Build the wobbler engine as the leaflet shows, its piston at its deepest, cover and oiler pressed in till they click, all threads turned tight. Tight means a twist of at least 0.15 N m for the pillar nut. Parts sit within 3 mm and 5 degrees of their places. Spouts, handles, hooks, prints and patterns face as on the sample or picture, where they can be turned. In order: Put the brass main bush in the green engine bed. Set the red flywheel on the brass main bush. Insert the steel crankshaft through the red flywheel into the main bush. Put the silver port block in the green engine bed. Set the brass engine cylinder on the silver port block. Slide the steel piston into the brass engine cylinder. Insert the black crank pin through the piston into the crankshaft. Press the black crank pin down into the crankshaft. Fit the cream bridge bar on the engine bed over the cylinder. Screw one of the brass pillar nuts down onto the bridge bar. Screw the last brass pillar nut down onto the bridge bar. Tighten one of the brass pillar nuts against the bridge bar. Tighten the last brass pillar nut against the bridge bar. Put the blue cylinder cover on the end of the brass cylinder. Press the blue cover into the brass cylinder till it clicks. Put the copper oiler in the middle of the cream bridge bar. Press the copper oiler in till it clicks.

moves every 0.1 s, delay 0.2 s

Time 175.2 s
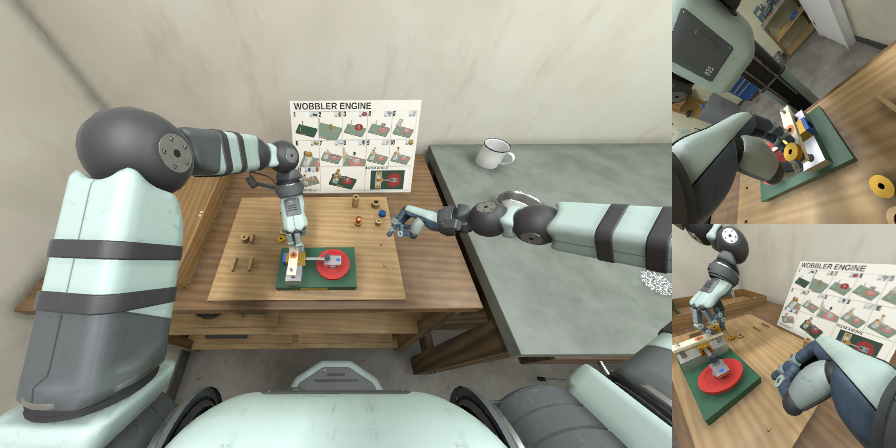C553 R533615329432569475464499593000t518537568i514541605m505537562r491534556e610544271 L474624331498600500464499593022t511478604i520443606m504444605r491464547e448538299 E500553

L500499498501445500500r500501505e459486481
L501499498500444500500r501501504
L500499499500443500500i500501499r501501504
L499499500500444499500
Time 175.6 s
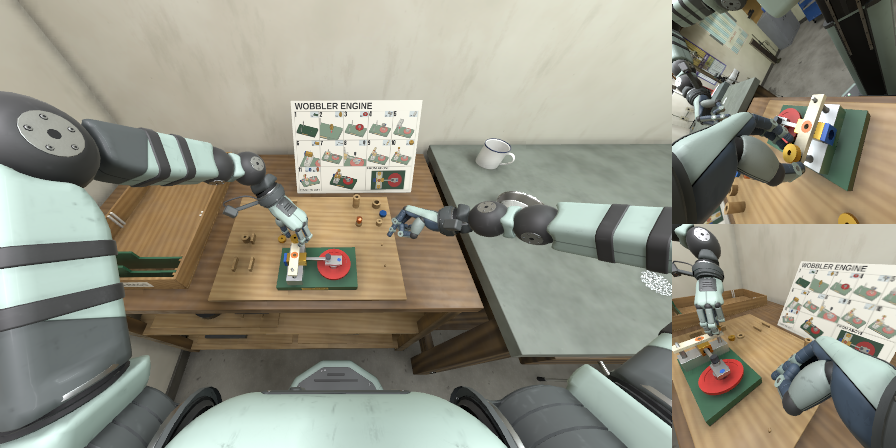C553 R534615329432569475464499593000t518537568i514541605m505537562r491534556e611544271 L474624331499600500407499536029t512481604i520439606m505440605r491466552e430532292 E500553

L499499500500444499500
L500500499500444500500
L501500499501445501500
L500499500501446500500e526484495
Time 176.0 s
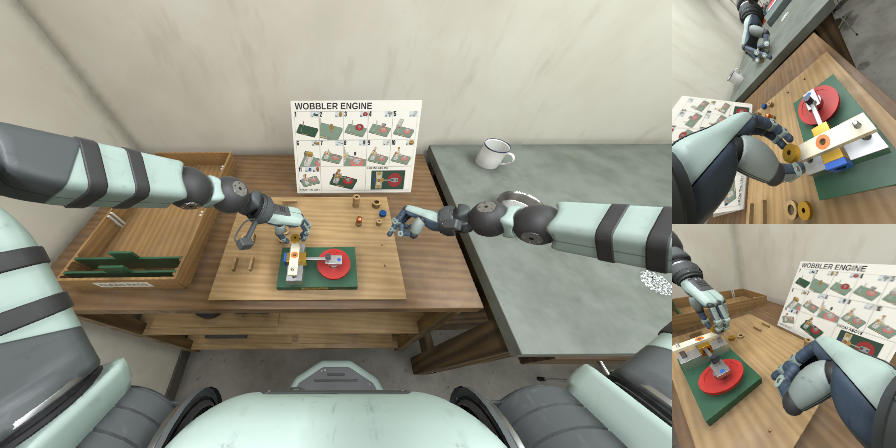C553 R534615329432569475464499593000t518537568i514541605m505537562r491534556e611544271 L474623331501600498411500455028t512481604i520440605m505440605r492466555e420526282 E500553

L500498500500449500500e524492502
L499499500500451500500t500497500i500501500m500503500e527499509
L498499500500451499500t500495500i500504500m500505500e543497509
L497498500500451499500m500505500
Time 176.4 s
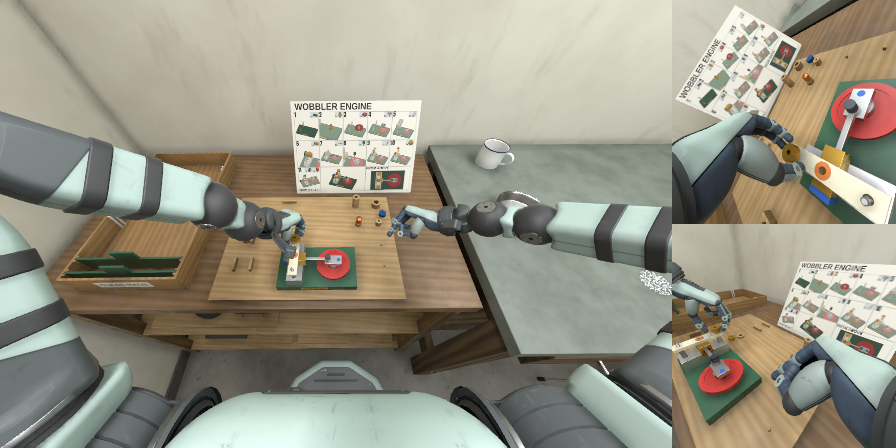C553 R534615329432569475464499593000t518537568i514541605m505537562r491534556e611544271 L474623331502600499468500405028t512481604i520440605m505440605r492466555e428520280 E500553

L498498499500449499500t500496500i500504500m500505500
L499498498500447499500t500498500i500504500m500505500
L499499499500464499500t501501500i499499500m500505500
L498500499500488500500t501496499i499501500m500502499
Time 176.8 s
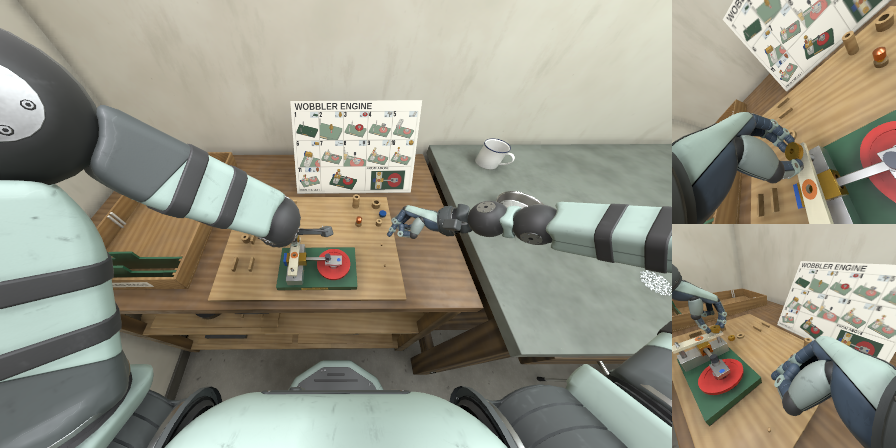C553 R534615329432569475464499593000t518537568i514541605m505537562r491534556e611544271 L473623330504600500539499408019t512477605i520444605m505445606r492466555e449518282 E500553

L498500499500518500500t502490497i499503499m500504497r500500498
L499500499501542500500t501489497i499504499e459497501
L500500500501551501500r500500497e449497498
L500501500501549501500i500505499m500505499e450500496
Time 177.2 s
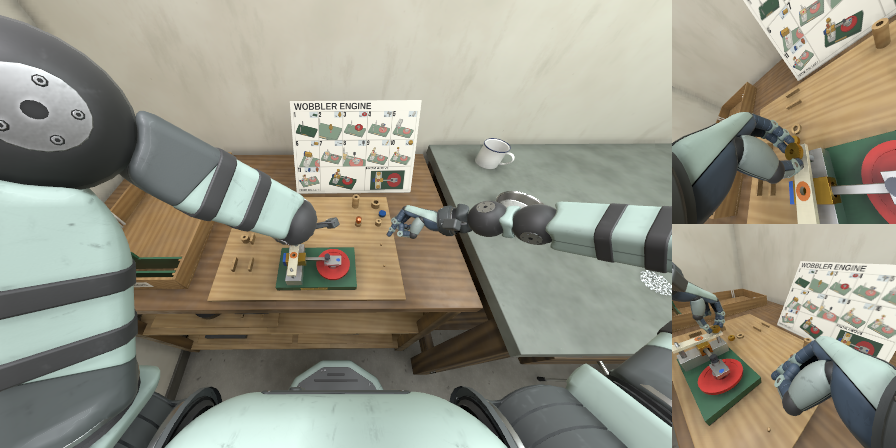C553 R533615329432569475464499593000t518537568i514541605m505537562r491534556e610544271 L473623330504600500540498409018t513476604i520444605m505447605r492466554e455519282 E500553

L501501500501549501500r500500498e456501494
L502501499500549500500r500500498e466503495
L502500499500551500500t500490498r500500498
L502500498500554500500t500489497i499506499m500505498r500500498e466517507
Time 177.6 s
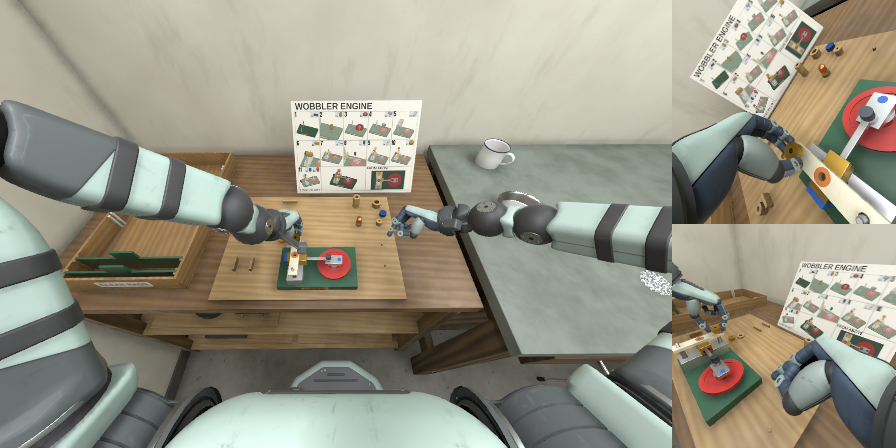C553 R534615329432569475464499593000t518537568i514541605m505537562r491534556e611544271 L474623331502600500470500405017t513475604i520444605m505447605r492466552e435518280 E500553

L501500498500555499500t501487496i499506498m500506497r500500498
L500500498500557500500r500499498
L500500498501556500500
L500500498501557500500
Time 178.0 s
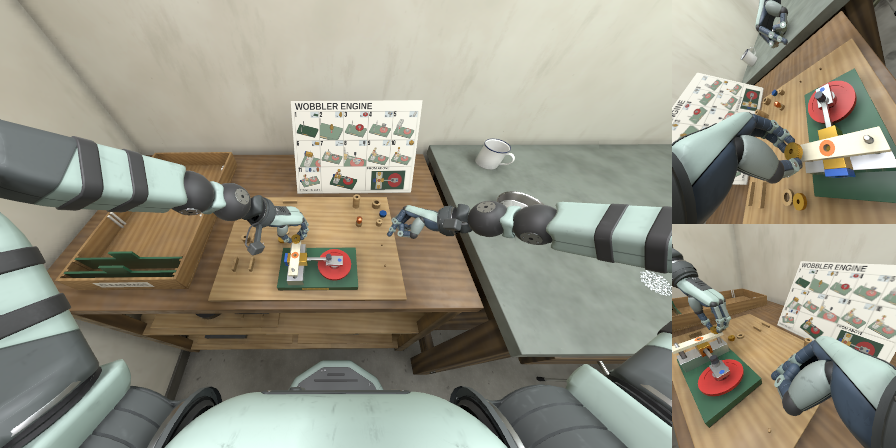C553 R534615329432569475464499593000t518537568i514541605m505537562r491534556e612544271 L474623331501600499417500445016t512475604i520445605m505447605r492466549e423523281 E500553

L500500498500557500500r499499499
L499500498500557501500
L499500497500556500500
L499500497499556500500
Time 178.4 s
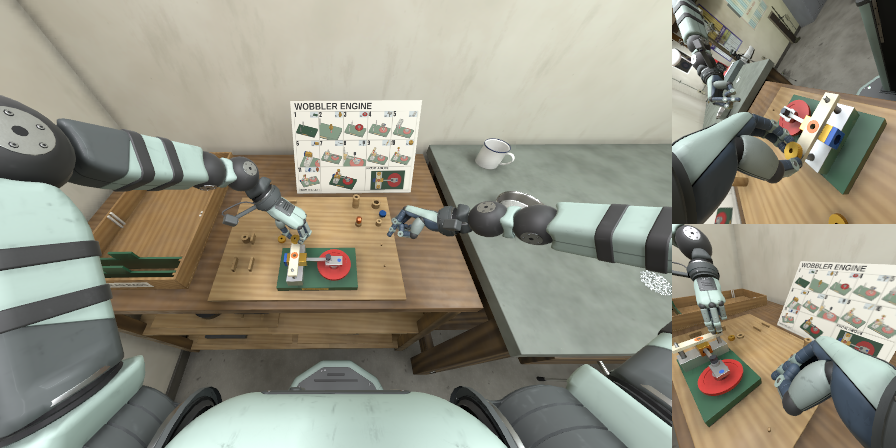C553 R534615329432569475464499593000t518537568i514541605m505537562r491534556e611544271 L474624331499600500407499536016t512474604i520444605m505446605r491465548e427530290 E500553

L498500497499556501500
L498500498500556501500
L497500498500548500500
L496499498500528500500
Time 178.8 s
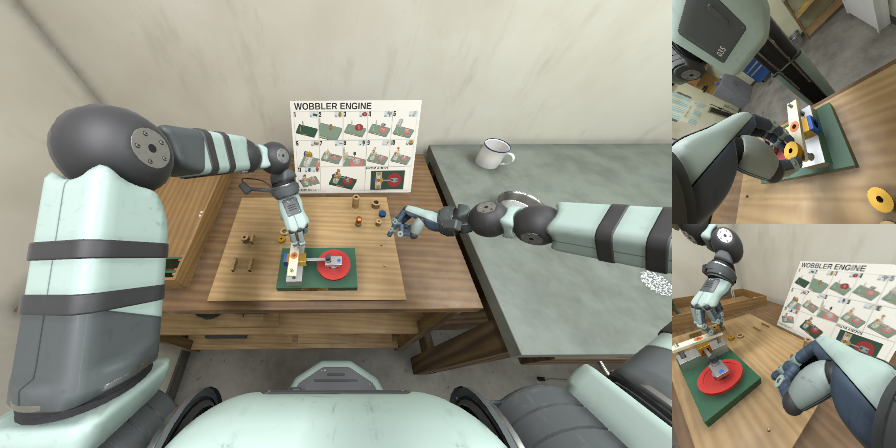C553 R534615329432569475464499593000t518537568i514541605m505537562r491534556e611544270 L474624331499600501464499593016t513474604i520444605m505447605r491465547e443537298 E500553

hold
L495499499500501501500
Lt497488497i499508498m500506498r500499499
hold
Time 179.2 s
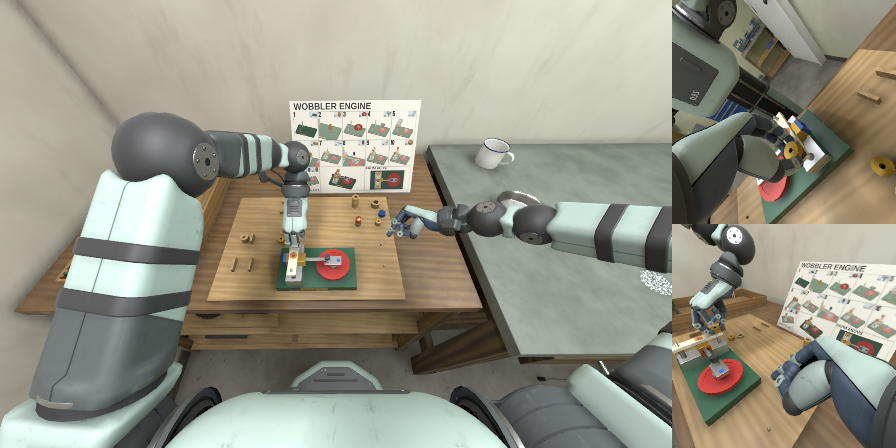C553 R533615329432569475464499593000t518537568i514541605m505537562r491534556e610544271 L474624331499600501500499600016t515474604i520444605m505447605r491465547e455540299 E500553

Lt499492498i499504499m500505498
Lt500498500i500501500m500501500r500501501
Lt501500500i500499500m500499500
Lt501501500i500499500
Li500499500m500499500
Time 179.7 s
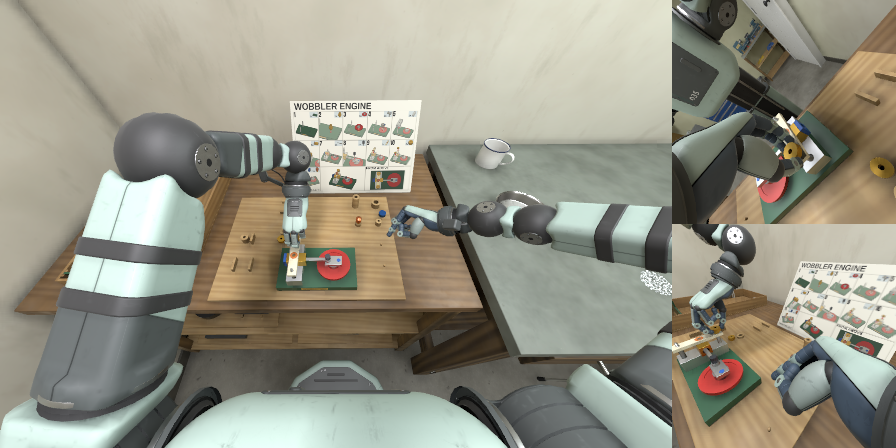C553 R533615329432569475464499593000t518537568i514541605m505537562r491534556e610544271 L474624331498600500500500600018t513475604i520444605m505446605r491464547e455540299 E500553

Lt500501499i500498500
Lt500504499i500496500m500497499
Lt499507500i500493500m501492499r500501503
Lt499507500i500495500m501491499r500501504
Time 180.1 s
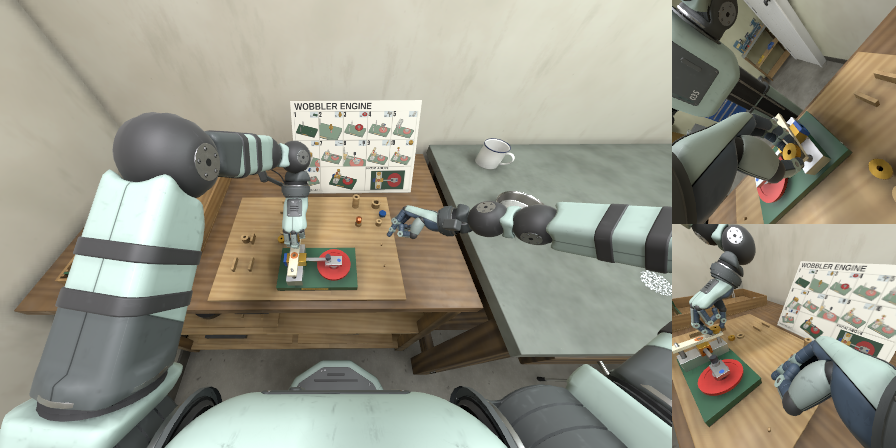C553 R534615329432569475464499593000t518537568i514541605m505537562r491534556e611544271 L474624331498600501500499600021t514477604i520442605m505443606r491465547e456540299 E500553

Lt499505501m500495500r501501505
Lr501501505
hold
Lt500501500m500501500
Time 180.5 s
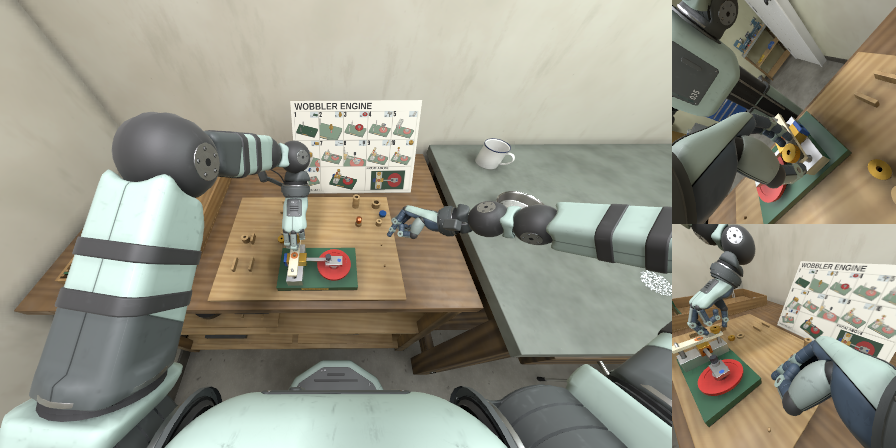C553 R534615329432569475464499593000t518537568i514541605m505537562r491534556e611544271 L474624331498600501499499600035t513484604i520436605m505435605r492466552e456540299 E500553

Lr500500501
L499500498
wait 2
L499494499
L499487499500499500500
L498481500500496500500
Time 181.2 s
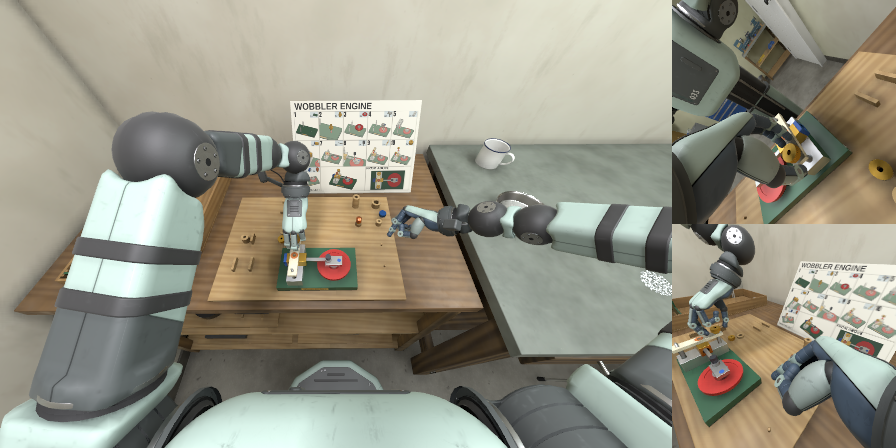C553 R534615329432569475464499593000t518537568i514541605m505537562r491534556e611544271 L474624331498600501499499600036t513485604i520436605m505436605r492467555e456539299 E500553

L496477500500492500500
L495480503500486500500
L493485505500482500500
L491492506500481499500
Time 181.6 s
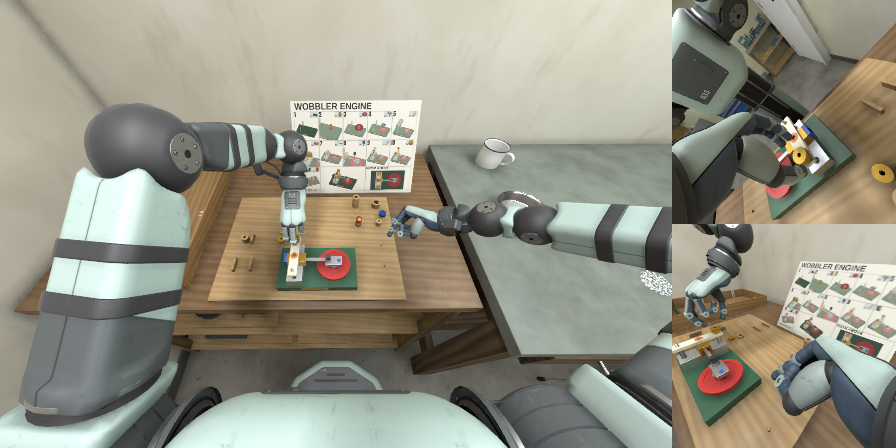C553 R534615329432569475464499593000t518537568i514541605m505537562r491534556e611544271 L473617331498600501493499600036t513485604i520436605m505436605r492467555e451536297 E500553

L490496507500481499500
L490500507500480500500
L490502507500480500500
L490504507500480500500
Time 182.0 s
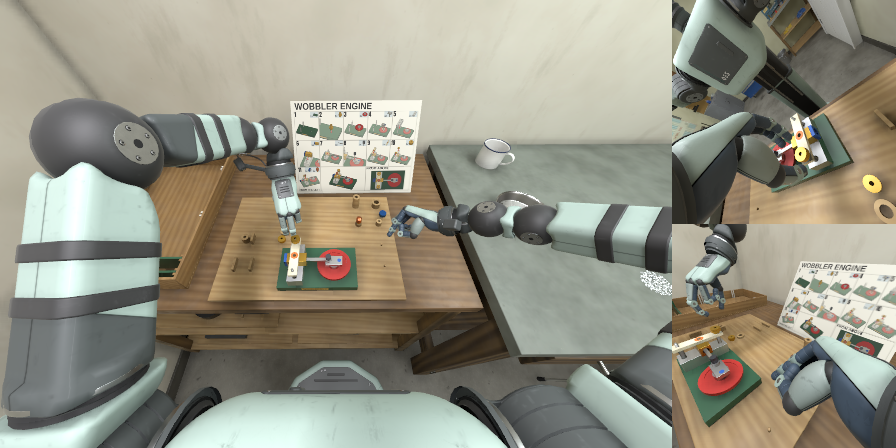C553 R534615329432569475464499593000t518537568i514541605m505537562r491534556e611544271 L470612334498600500466500594036t513485604i520436605m505436605r492467555e442536297 E500553

L489506507501481500500
L489509508501481500500
L489512508500481500500
L490515507500480500500
